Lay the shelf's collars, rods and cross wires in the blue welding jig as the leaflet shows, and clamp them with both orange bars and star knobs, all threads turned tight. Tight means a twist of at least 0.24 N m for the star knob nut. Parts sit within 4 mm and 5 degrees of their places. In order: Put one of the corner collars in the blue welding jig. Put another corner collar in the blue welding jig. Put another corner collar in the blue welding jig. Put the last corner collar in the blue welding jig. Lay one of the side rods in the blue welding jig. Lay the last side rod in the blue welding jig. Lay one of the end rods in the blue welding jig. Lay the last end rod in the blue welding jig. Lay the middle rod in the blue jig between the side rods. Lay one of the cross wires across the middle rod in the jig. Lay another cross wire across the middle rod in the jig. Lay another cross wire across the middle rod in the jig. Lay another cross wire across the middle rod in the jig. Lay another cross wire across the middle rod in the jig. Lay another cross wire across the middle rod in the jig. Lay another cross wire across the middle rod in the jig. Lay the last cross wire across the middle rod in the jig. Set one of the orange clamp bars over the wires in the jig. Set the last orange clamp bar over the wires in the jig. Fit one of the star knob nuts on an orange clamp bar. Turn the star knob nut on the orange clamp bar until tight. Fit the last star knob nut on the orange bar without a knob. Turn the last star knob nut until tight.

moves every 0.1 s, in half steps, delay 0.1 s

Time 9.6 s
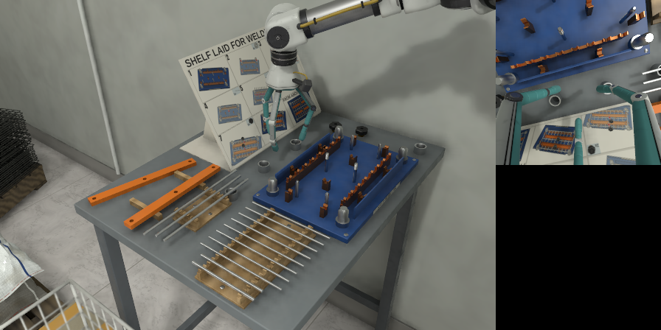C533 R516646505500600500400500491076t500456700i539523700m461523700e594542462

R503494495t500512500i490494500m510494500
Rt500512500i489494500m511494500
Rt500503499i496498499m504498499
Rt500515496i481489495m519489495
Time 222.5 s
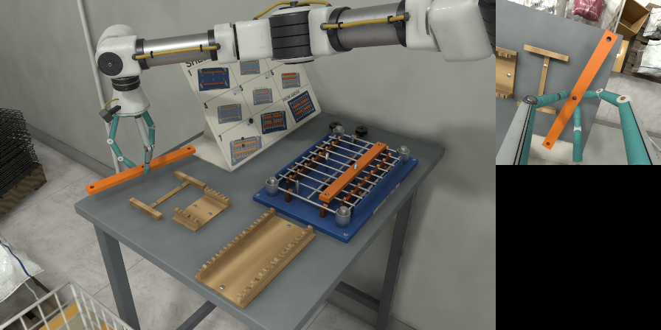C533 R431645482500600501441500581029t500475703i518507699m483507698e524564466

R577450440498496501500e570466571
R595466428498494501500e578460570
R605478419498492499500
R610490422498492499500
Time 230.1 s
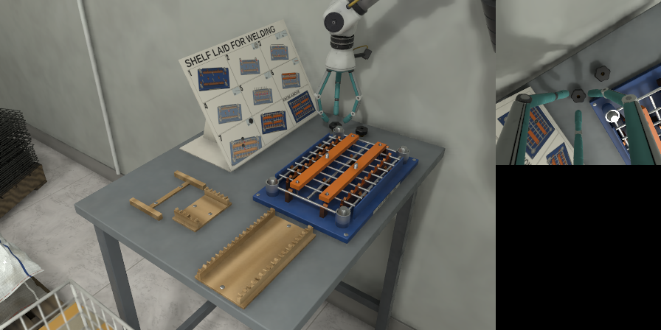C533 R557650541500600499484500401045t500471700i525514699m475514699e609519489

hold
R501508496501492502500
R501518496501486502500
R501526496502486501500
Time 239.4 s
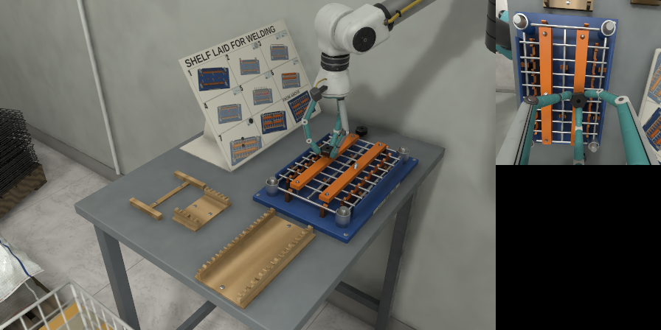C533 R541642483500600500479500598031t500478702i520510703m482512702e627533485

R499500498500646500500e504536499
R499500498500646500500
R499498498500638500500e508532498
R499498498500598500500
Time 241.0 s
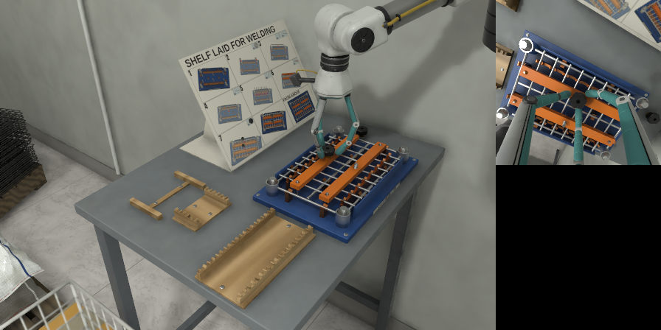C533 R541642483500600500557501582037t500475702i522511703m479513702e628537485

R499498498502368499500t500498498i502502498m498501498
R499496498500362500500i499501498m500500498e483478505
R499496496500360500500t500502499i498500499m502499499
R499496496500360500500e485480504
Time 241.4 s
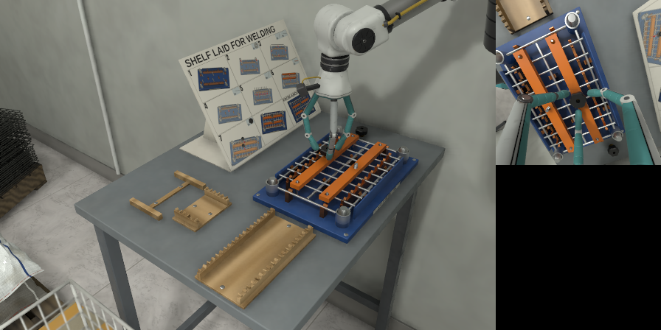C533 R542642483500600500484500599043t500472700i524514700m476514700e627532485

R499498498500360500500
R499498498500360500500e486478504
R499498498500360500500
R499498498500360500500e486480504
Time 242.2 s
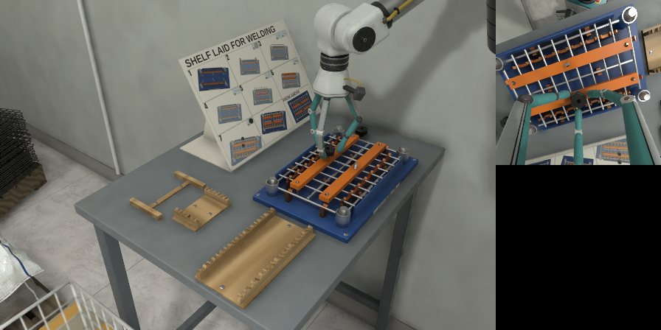C533 R541642483500600500403500476041t500473699i523514700m477514700e622524486

R501498498502360499500
R499498496501360502500e482482501
R499498498501360502500e482482501
R499498496500360500500e484486502
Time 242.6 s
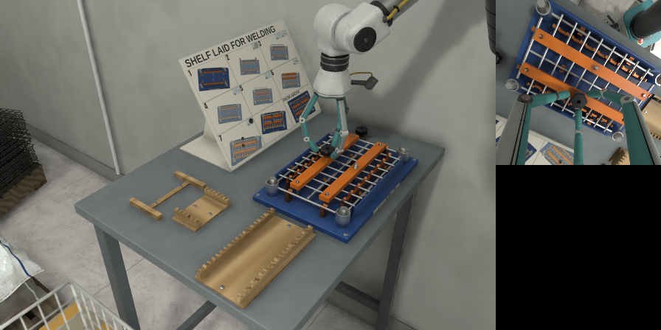C533 R542642483500600500452500412041t500473699i523514700m477514700e620519486

R501498498502360499500
R499498498502360499500e482484503
R499498498500360500500
R499498498500362500500e484486502
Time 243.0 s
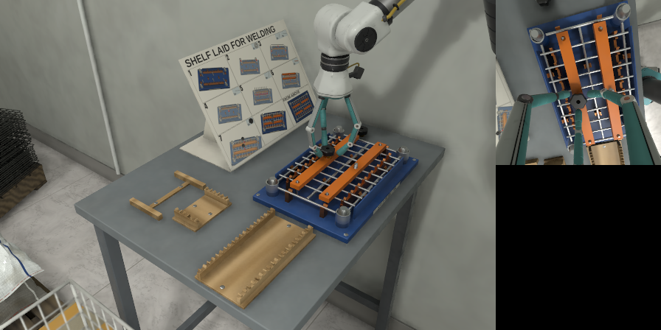C533 R542642483500600500533500405041t500473699i523514700m477514700e617516486

R499498498500362500500
R499498498501368502500e485486500
R501498498500406500500
R501498498500450500500
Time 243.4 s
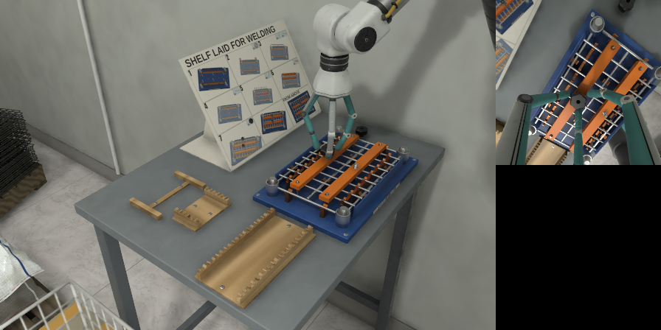C533 R541642483500600500590500457041t500473699i523514700m477514700e615513486

hold
hold
hold
R499498496500506500500t500503500i497498499m502498500
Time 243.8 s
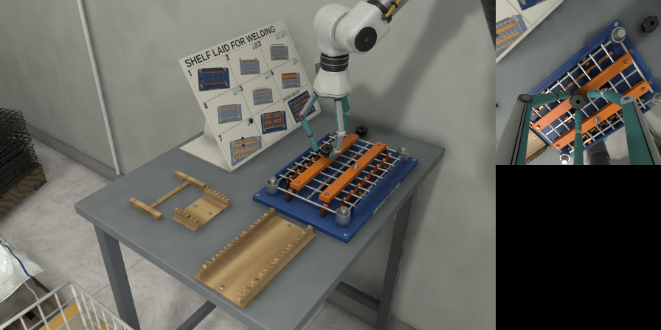C533 R542642483500600500595500470041t500473699i523514700m477514700e615512486

R499498496500514500500t500505500i495497499m504497500
R499498498500524500500t500505500i495497500m504497500
R499496498500536500500t500505500i496498500m504498500e507510502
R501496498500552500500t500502499i497499499m503498499
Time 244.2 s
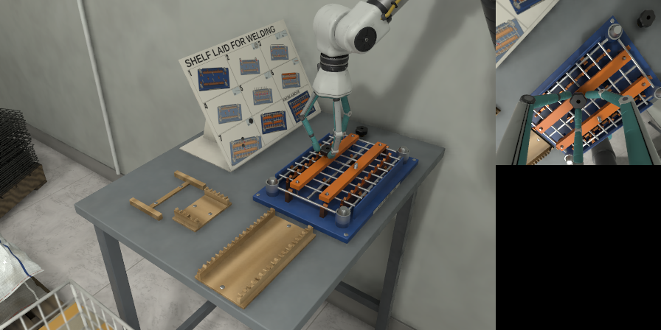C533 R541642483500600500591500459033t500478700i520511700m480512700e615513486

R501498498500570500500t500507498i491495497m510494497
R501498498500596500500t500512496i484492494m516489494e507518502
R499498498502618499500t500514496i483492494m517489494
R499498498500632500500m516489494e511526503
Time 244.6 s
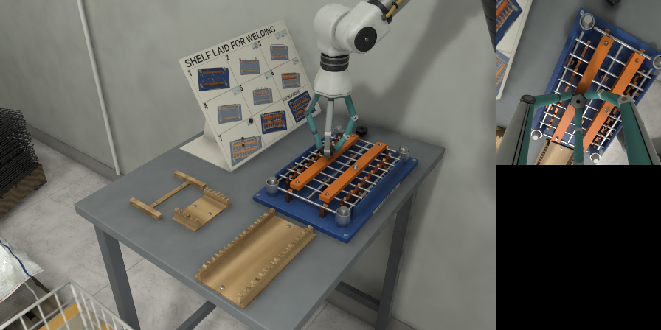C533 R541642483500600500559500419029t500479699i518510699m482511699e617515486

R499498498500638500500m516488494e509526504
R499498498500640500500t500512496
R499498498500640500500e509526504
R499498498500640500500
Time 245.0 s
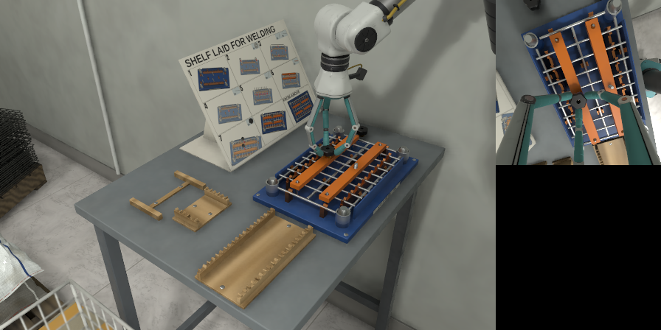C533 R542642483500600500481500402029t500480699i518510699m482512699e619518486

R499498498500640500500e511530503
R499498498500640500500
R499498498500640500500e509530502
R499498498500640500500i483492494m515487494
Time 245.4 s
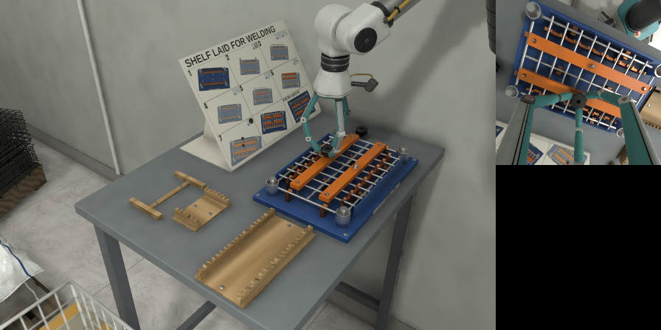C533 R542642483499600500415500447029t500480699i518510699m482512699e622522486

R499498498500640500500e509530502
R499498498500640500500
R500498500500640500500e511532501
R500498500500640500500
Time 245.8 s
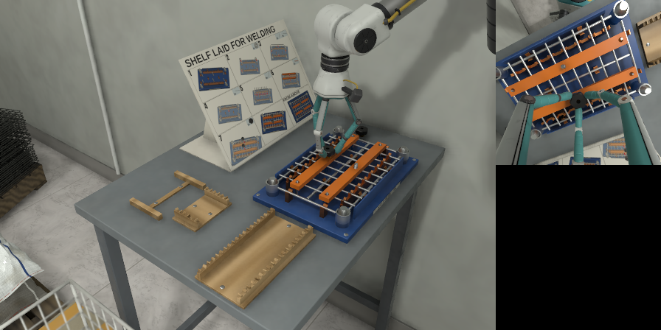C533 R541642483500600500404500527029t500479699i518510699m482511699e624527486

R500498500498640501500e508532500
R501498498498642501500i482494494m514487494e510530499
R501498498500642500500e508530500
R501498498500640500500e510530499
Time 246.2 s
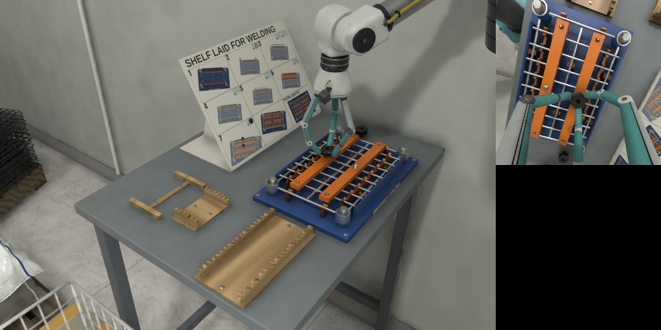C533 R541642483499600500455500589029t500479699i518510699m482510699e626531485

R501498498500640500500e506532498
R501498498500640500500e508534498
R501498498500640500500
R501498498500640500500e506530498
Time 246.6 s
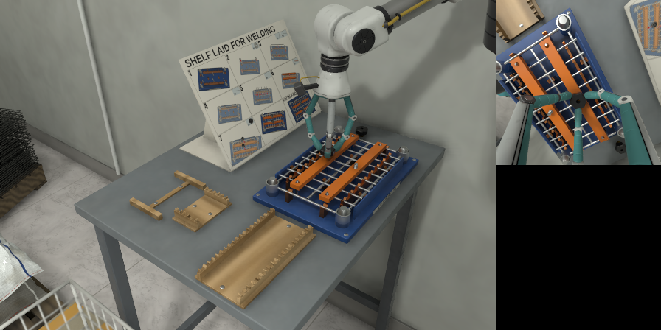C533 R541642483500600500535500593029t500479699i517510699m482510699e628537485

R501498498500632500500i484493495e506530498
R501498498500594500500
R501498498500550500500
hold
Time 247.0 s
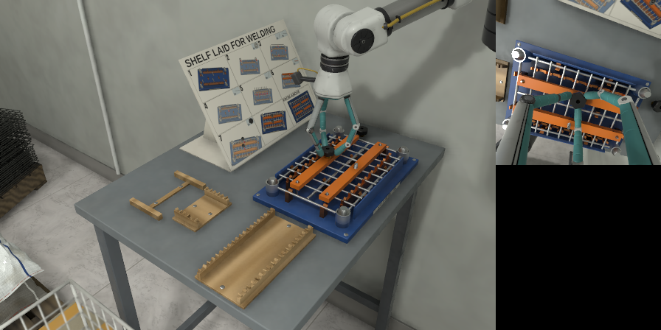C533 R541642483500600500583500556029t500479699i517510699m481510699e629540485

hold
hold
R499498498500496500500t500509497i488495496m512491495
R499498498500490500500t500503499i496498499m504497499
R499498498500482500500t500499500i501500500m499500500
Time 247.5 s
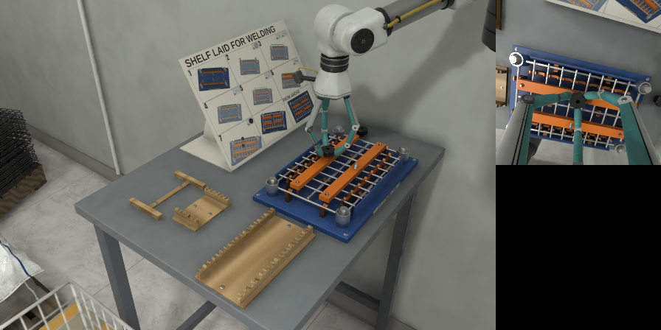C533 R541642483500600500583500556029t500478699i517510699m481510699e629540485

R501496496500470500500t500499500i501501500m499501500
R501498496500448500500t500499500i502501500m499501500e492496502
R499498496500424500500t500498500i502501500m499502500
R499498498500398500500m499501500e491484504
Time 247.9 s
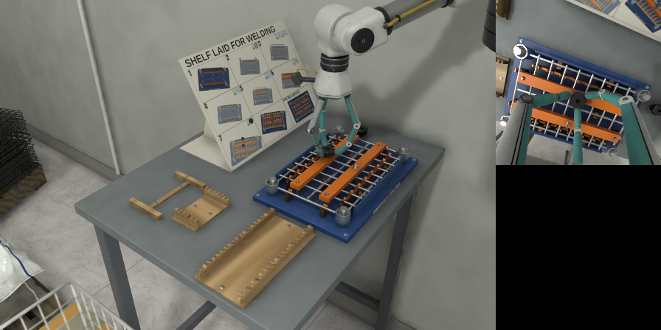C533 R542642483500600500569500572034t500476699i520512699m479511699e629539485

R499496498500378500500
R499496498501366502500i501500500m499501500e486476504
R499498498500362500500i502501500
R499498498500362500500m499501500e485480504
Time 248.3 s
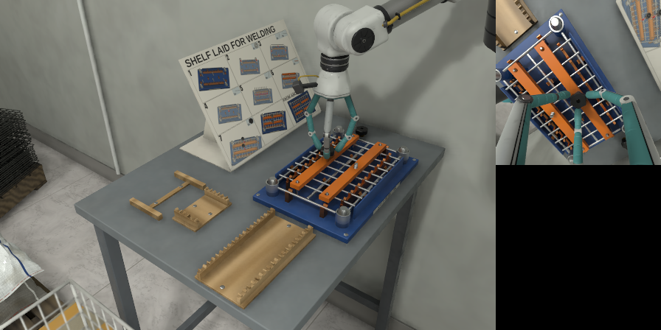C533 R542642483500600500505500600037t500475699i521512699m478512699e627534485

R499498498500362500500
R499498498500360500500t500499501e486478504
R499498498500360500500
R499498498500360500500e485480504
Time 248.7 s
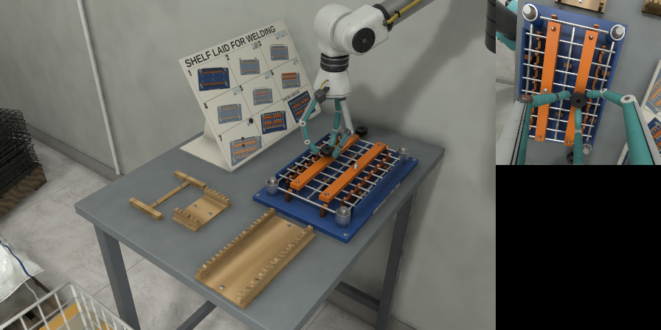C533 R542642483500600500430500572039t500474699i522513699m477512699e625529486

R499498496500360500500
R499498498500360500500e488480503
R501498498500360500500
R499498498501360502500e488482501
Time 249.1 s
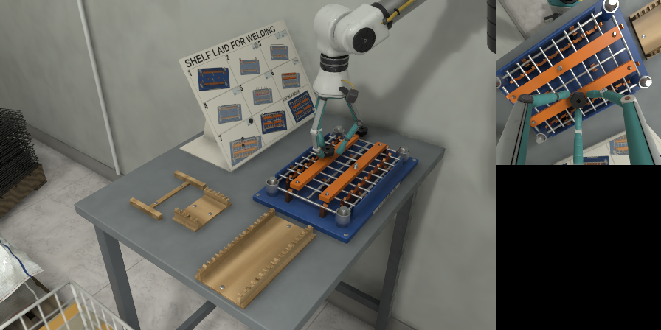C533 R542642483500600500400500497039t500474700i522513699m477512699e623525486

R499498496500362500500
R499498496500362500500e482482503
R501498498502360499500
R499498498501360502500e484482500
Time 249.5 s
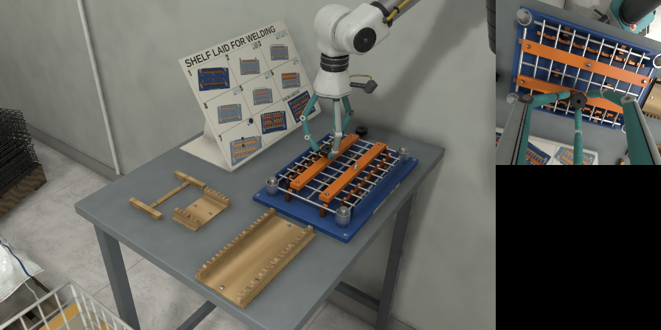C533 R541642483500600500434500425039t500474700i522513699m477512699e620520486

R499498498501360502500e482482501
R499498496500362500500e484486502
R499498498502360499500
R499498498502360499500e484484502
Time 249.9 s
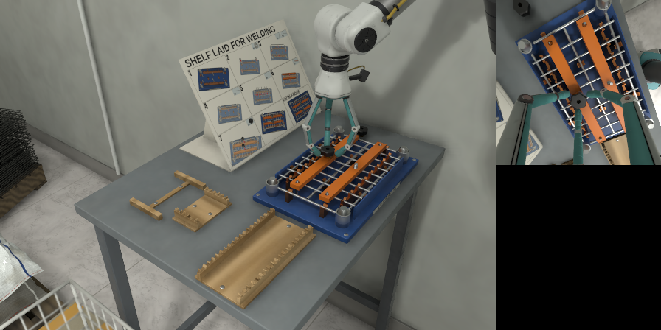C533 R541642483500600499511500401039t500474700i522513699m477512699e618517486

R501498498502360499500
R501498498500360500500e482484501
R501498498500368500500
R499496498500406500500e490492501
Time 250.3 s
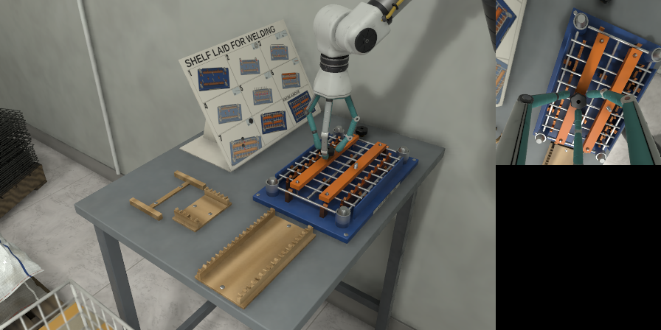C533 R542643483500600500581500441039t500474700i522513699m477512699e615513486

hold
hold
hold
hold
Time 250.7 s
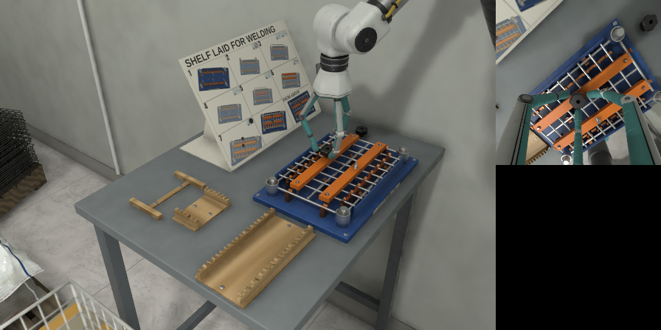C533 R542642483500600500595500468039t500474700i522513699m477512699e615513486

R499498496500506500500t500504500i499499501m503499500
R499498498500512500500t500506500i497498501m505498500
R499498498500524500500t500506500i496498500
R499498498500536500500t500501500i495497500m501500500
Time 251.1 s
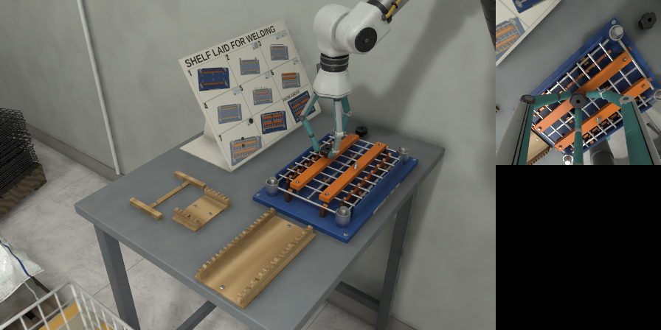C533 R541642483500600500593500463033t500478700i520512700m480512700e615513486

R501498498500552500500i495497500e503512503
R501498498500570500500t500504499i497499499m503497499
R501498498500596500500t500510497i492497497m510493497e509520504
R499500496500618500500t500513496i488495495m514490495
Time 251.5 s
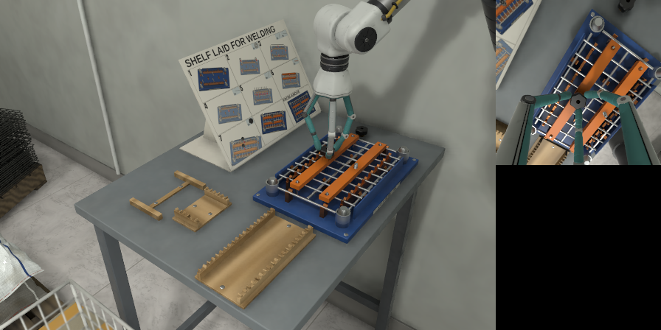C533 R542642483500600500572500430031t500479700i519510700m481512700e616514486

R499498496500632500500i487495496e511526503
R501498498500638500500m512490496
R501498496500640500500t500510497e513528503
R499498496500640500500
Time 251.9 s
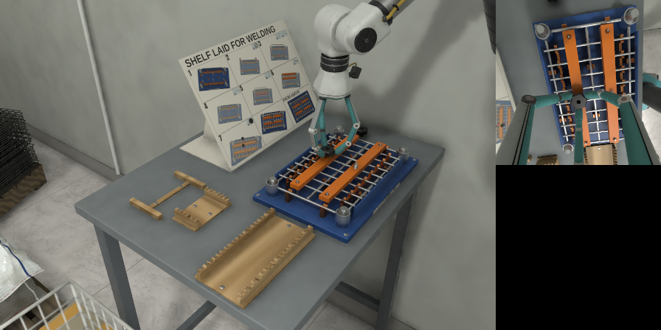C533 R542642483500600500501500400029t500480699i518510699m482512699e619518486

R499498496500638500500e509528504
R499498498500638500500
R499498498500640500500t500512497i485495495m513489495e511530503
R499498498500640500500t500510497i487496496m511490496
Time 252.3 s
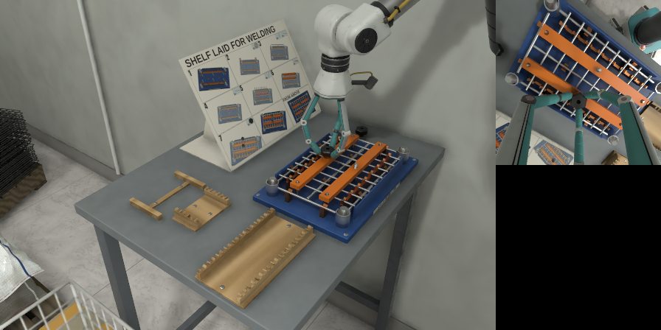C533 R542643483500600500427500431029t500480699i519510699m482512699e621521486

R499498498500640500500e509530502
R498498499500640500500t500511497i485495495m513489495
R498498499500640500500t500513496i483494494m515487494e511530501
R498498501500640500500t500514496i481493494m517487494
